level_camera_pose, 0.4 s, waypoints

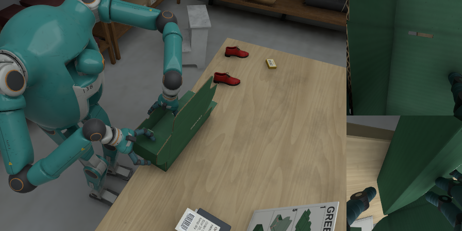R -102 794 530, 65 74 18, 8 -30 95, 79, tips 0 -50 146, 12 53 146, -12 39 147. L -46 845 725, -15 99 7, 86 16 -48, 126, tips 0 75 146, 12 -74 147, -12 -75 146. Base. Camera 1674, -1 75 66, 100 1 0
R474698383565574518508470595079t500500500i500500500m500500500 L488711431485599507586516452126t500500500i500500500m500500500 B500500500

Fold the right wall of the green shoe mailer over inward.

R475698383547588510531473591058t500512500i500484500m500497500 L489713432482598509586520453126t500502499m500501500
